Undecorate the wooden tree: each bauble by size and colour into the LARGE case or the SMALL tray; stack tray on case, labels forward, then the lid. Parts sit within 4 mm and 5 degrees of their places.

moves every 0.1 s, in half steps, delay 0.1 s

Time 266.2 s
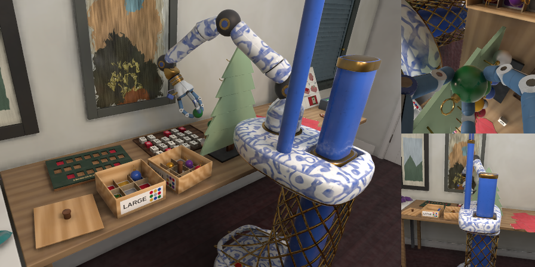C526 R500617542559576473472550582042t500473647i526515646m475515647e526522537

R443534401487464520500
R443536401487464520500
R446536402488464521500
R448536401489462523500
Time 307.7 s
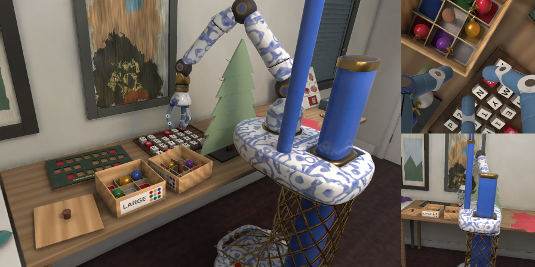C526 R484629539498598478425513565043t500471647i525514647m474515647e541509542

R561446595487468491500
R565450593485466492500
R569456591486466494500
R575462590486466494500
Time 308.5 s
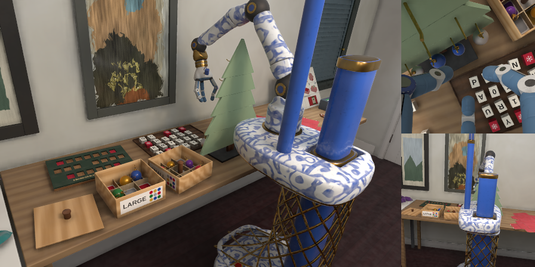C526 R513610577521591464406529520043t500471647i525514647m474515647e556510558

R599518572482470495500
R603534566480474496500
R601546558480478496500
R598556546478484495500
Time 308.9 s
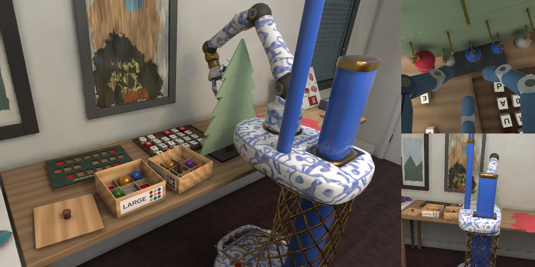C526 R534613592531585458405532495043t500471647i525514647m474515647e561516569

R588560535479490494500
R572554521484494494500
R550540507489498496500
R527522500
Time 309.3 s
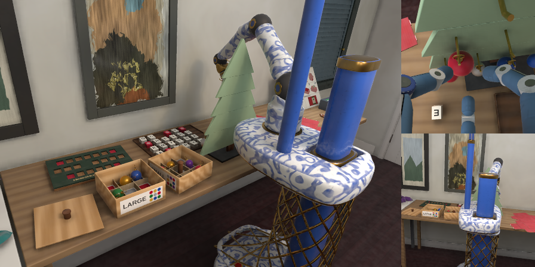C526 R553625600537577448407533482043t500471647i525514647m474515647e565526579

hold
R500500500500500500500
R499500498
R501502497t500498500i502501500m498501500
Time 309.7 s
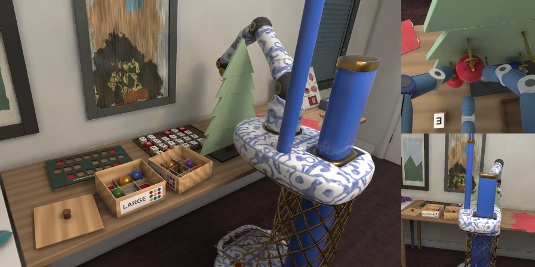C526 R556628600537575446407533482043t500471647i525514647m474515647e566528581

R503508492t500493500i507504500m494503500
R506516486
R509522482
R509524482i502501500
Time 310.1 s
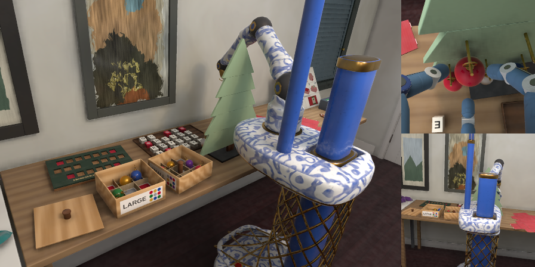C526 R557630598538575446407533482055t500465647i530518647m470517647e566528581

R507520483
R505516487
R504510494
hold
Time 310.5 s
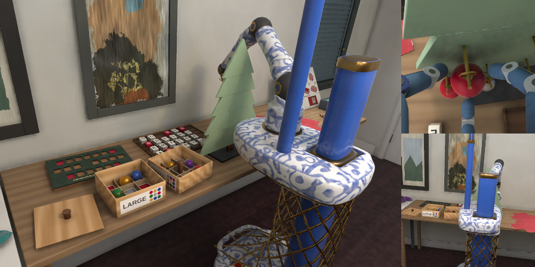C526 R558634595537575446407533482057t500464647i531518647m469518647e567528581

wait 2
R501500497t500506500i495497500m505497500
R501502497
R501502497m505497500
Rt500506500i495497500m505497500
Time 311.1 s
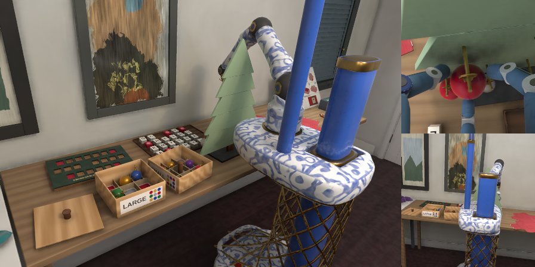C526 R559635594537575446407533482049t500468647i528516647m472516647e567528582

Rt500505500i495497500m505497500
Rt500501500i499500500m505497500
Rt500503498i496498498m504498498
Rt500507497i492495496m508496496
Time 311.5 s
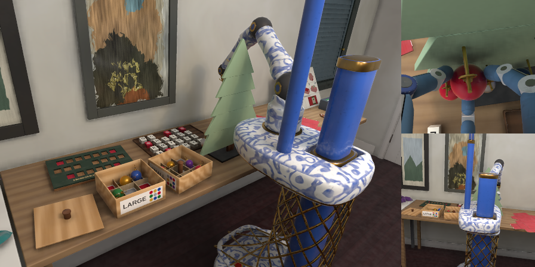C526 R559635594537575446407533482043t500471647i526515647m475514648e567528582

R499496503t500508497i490494496m508495496
R495492507t500508497m509495496
R485486514t500509497i489493496m510494496
R475480521t500510497i488493496m511494496
